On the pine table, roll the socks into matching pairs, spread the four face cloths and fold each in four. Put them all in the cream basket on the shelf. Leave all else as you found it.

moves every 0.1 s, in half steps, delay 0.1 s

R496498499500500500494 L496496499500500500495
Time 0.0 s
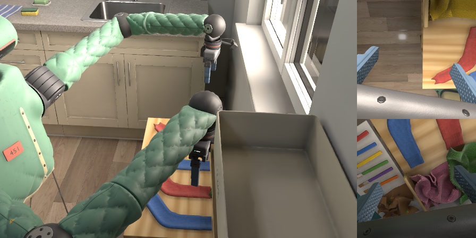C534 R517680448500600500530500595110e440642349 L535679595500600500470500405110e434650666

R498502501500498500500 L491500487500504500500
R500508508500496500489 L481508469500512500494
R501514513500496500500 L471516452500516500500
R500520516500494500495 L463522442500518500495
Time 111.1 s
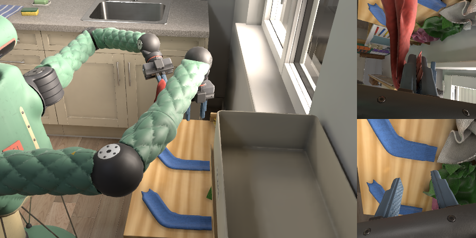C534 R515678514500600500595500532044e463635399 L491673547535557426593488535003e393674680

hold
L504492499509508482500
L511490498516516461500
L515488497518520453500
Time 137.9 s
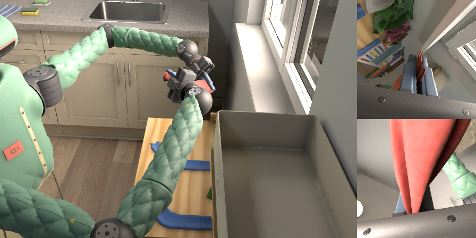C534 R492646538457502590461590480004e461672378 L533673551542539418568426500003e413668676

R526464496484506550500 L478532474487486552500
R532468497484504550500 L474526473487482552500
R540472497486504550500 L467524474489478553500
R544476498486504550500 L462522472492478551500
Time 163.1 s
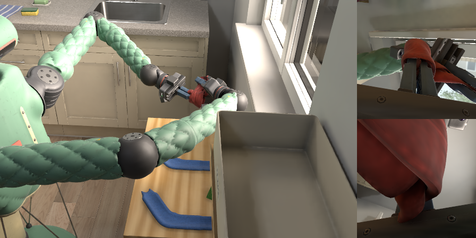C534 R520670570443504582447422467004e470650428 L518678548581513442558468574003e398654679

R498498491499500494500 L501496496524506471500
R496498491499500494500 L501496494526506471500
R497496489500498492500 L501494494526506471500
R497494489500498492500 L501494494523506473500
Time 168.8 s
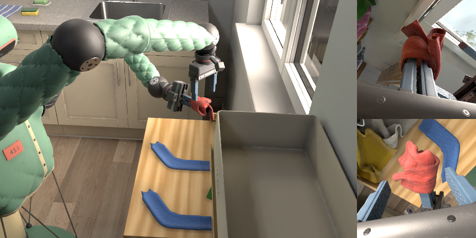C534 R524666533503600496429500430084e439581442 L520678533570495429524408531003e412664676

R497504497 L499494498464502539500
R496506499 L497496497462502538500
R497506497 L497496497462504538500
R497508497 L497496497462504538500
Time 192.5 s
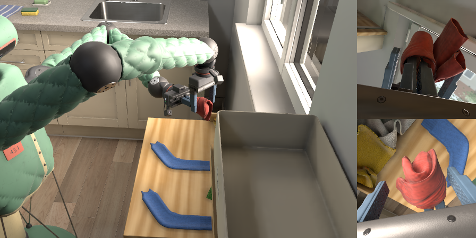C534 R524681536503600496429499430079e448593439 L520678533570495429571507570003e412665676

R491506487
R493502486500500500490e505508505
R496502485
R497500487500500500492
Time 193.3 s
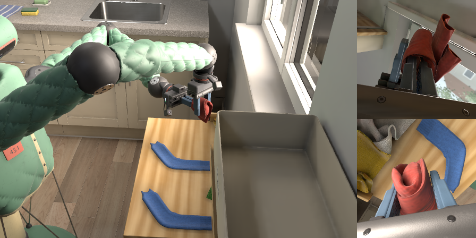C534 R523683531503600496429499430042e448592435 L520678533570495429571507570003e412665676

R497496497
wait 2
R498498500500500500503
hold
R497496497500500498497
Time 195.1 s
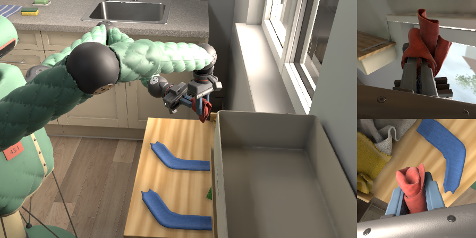C534 R523683530504600496429500430022e448592434 L520678533570495429566467567003e412664676

L503494497508498492500
R496498501500500502500 L501494494506500493510
L499494496501500496505
L499494496498502501509
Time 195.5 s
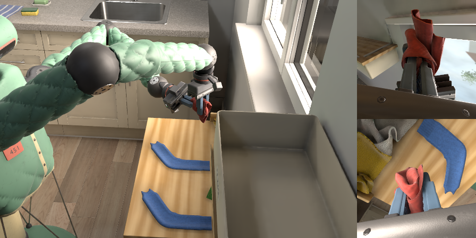C534 R523683530504600496429500430016e448592434 L520678534571495429563459566003e412664676

L497494495495502505500e508512500
L497494497494500507500
L498494500492500506500
L496494499492500508500
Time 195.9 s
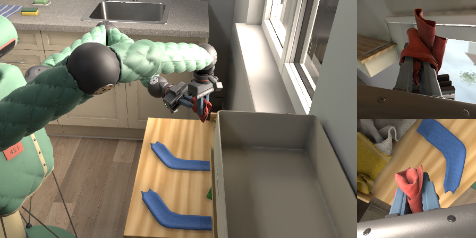C534 R523683531503600496429500430015e448592435 L520678534570495429565463567011e411665676

L496494501492500508500
L493494502492500508500
L490496506492502508500
L488496507492502508500
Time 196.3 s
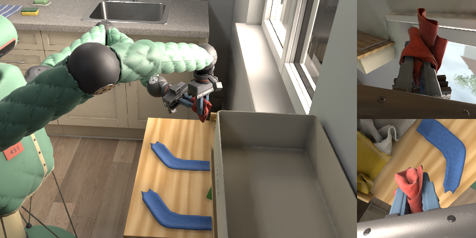C534 R523683531503600496429500430015e448592435 L519678535570495429567471569012e410664677

L488496507492500508500
L488496507492500508500
L486496509492500506500
L483496510495500505500
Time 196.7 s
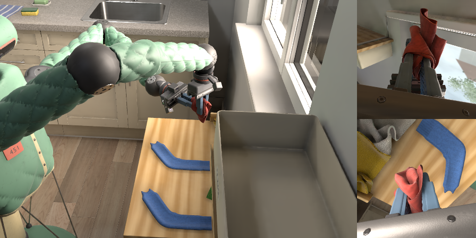C534 R523683531503600496429500430014e448592435 L517678537570495429569479570012e407663678

L480496514495500505500
L477496519497500505500
L475498519497500503500
L477498517495500503500
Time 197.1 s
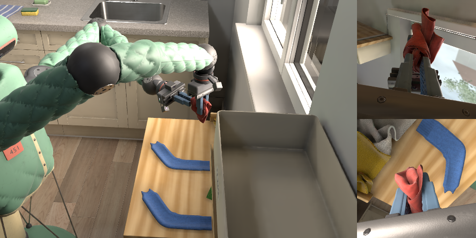C534 R523683531503600496429500430014e448592435 L514678540570495429570485570012e401661679

L480496514495500503500
L485496511497500505500
L490496506
hold
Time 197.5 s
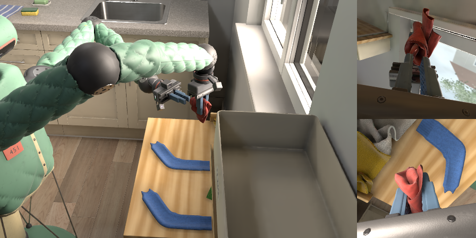C534 R523683531503600496429500430014e448592435 L510678544571495429570489571012e394660680

hold
hold
hold
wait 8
R496476493502504499500
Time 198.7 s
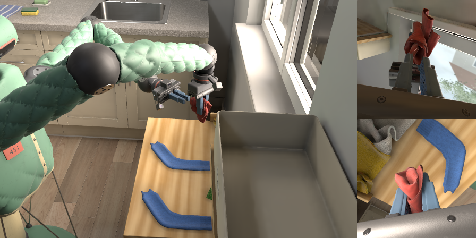C534 R523683531503600496429500430014e448592435 L509678544571495429570489571012e393660680

R493454486502508499500
R491434479502510499500
R487430478502508499500
R487422476502508499500
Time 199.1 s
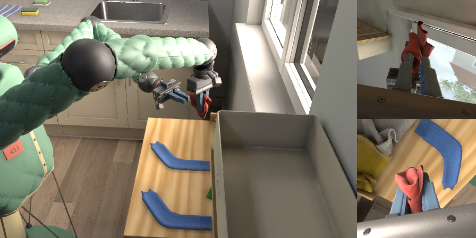C534 R522676529504600497426501433014e445588432 L509678544571495429570489571012e393660680

R490418473502510499500
R493418469502510499500
R492422467504510499500
R493422461502510499500
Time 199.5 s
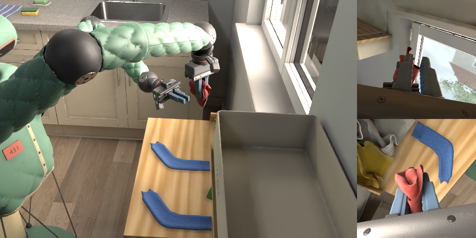C534 R521660523505600499422503438014e439581426 L509678544571495429570489571012e393660680

R496424458501512496500
R497422454501512494500
R495424452501512496500e473474485
R495420445501512496500
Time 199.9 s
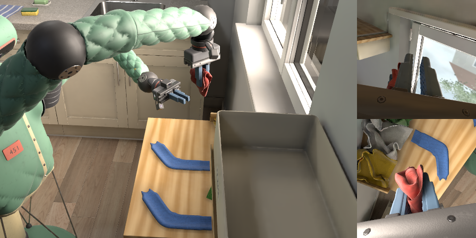C534 R520644515507600500417506445014e433574419 L509678544571495429570489571012e393660680

R496418441501512494500
R495420435501514494500
R494424433501514496500
R496426431501512496500
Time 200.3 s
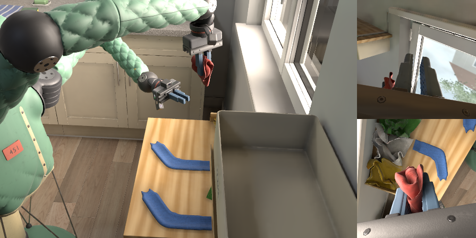C534 R520628503511599500413510452014e424567412 L509678544571495429570489571012e393660680

R495430429501512494500
R495436429499512494500
R493442428499512496500
R495452429501512496500
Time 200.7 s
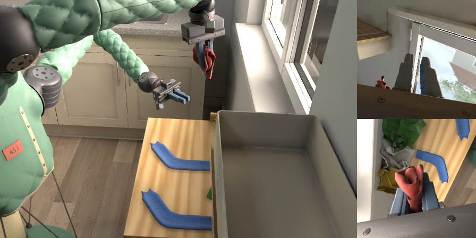C534 R519613487515599499409513461014e415562402 L509678544571495429570489571012e393660680

R497460429501512494500
R498466425501512494500e478494472
R500472426501512496500
R504474425503512497500
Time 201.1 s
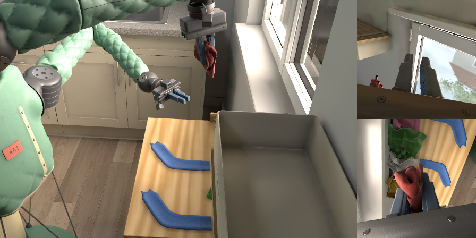C534 R519606474518598499407517469014e409560395 L509678544571495429570489571012e393660680

R511474422503512497500
R516476415501512494500
R519476412501512494500
R521478414501512496500
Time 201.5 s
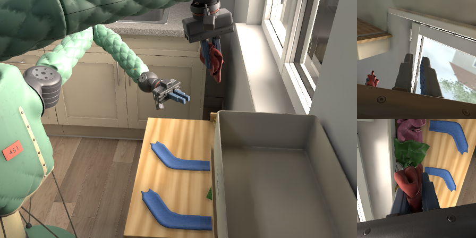C534 R522600455521598499405520478014e404561385 L510678544571495429570489571012e393660680

R525480413503512497500
R529482414503510495500e509514482
R532482411501512494500
R530486413501512496500
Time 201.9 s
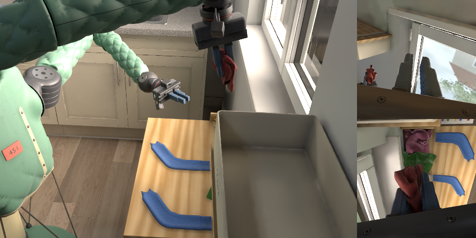C534 R528597439523597499404523485014e404563380 L509678544571495429570489571012e393660680

R531488413501512496500 L496496499
R532492411501512494500
R531494413503510495500
R531498413503508497500
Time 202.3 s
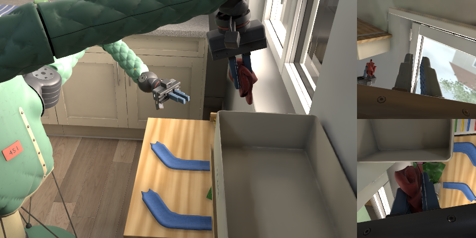C534 R535595421526597498404526494014e405566375 L509678544571495429570489571012e393660680

R536506412501508496500
R544516406501508496500
R544522406501506496500e538534489
R543526410501506496500e539536491
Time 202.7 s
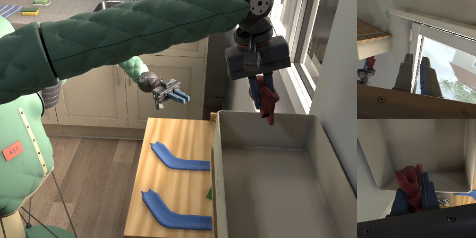C534 R543597403528596498404528500014e408571370 L509678544571495429570489571012e393660680

R541522417501506496500e540536495
R535520430501506496500
R525514448501506496500
R511508470
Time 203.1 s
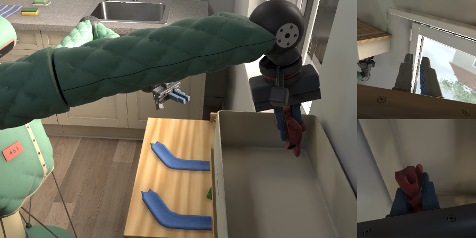C534 R553602385530595498405530504014e413577367 L509678544571495429570489571012e393660680

hold
hold
hold
hold
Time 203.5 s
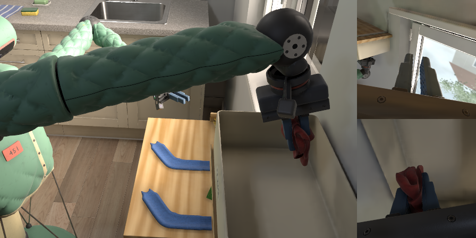C534 R554604382531595498405531505014e414579366 L509678544571495429570489571012e392660680

hold
hold
hold
R496496499
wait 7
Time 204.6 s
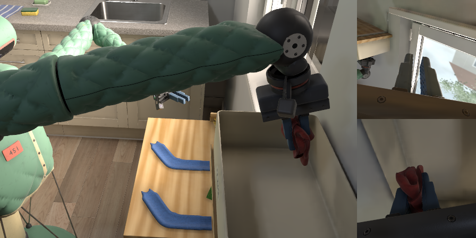C534 R554604382531595498405531505014e414579366 L509678544571495429570489571012e393660680

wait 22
R490518498501500504500
R483542496502500511500e520528486
R477562494501500513500e521540472
R477568494501500513500
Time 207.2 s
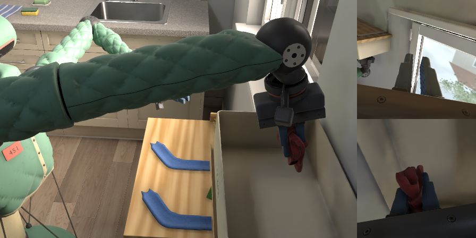C534 R552611382525597498403525505014e415582362 L509678544571495429570489571012e393660680

R479566495501500513500
R482558498501500513500
R494548499
R504540499500500498500
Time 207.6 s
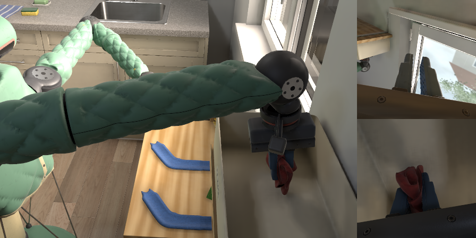C534 R549623381518598499402518505014e415586359 L509678544571495429570489571012e392660680

R513532497
R517524496499500494500
R523518497500500492500
R521512497500500492500
